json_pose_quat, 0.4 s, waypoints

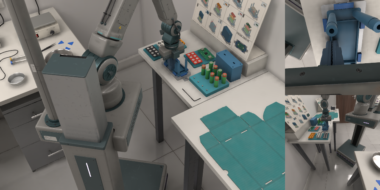R 398 -218 831, 0 0 -100, 65 -76 0, 1. Base. Camera -850 -407 1899, 69 19 -70, 20 -98 -6
{"arm": {"position": [0.398, -0.218, 0.831], "rotation": [0.000, -0.938, -0.348, 0.002], "gripper": 0.001}, "base": [0.000, 0.000, 0.000]}

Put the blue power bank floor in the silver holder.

{"arm": {"rotation": [0.000, -0.938, -0.347, 0.001], "gripper": 0.013}}
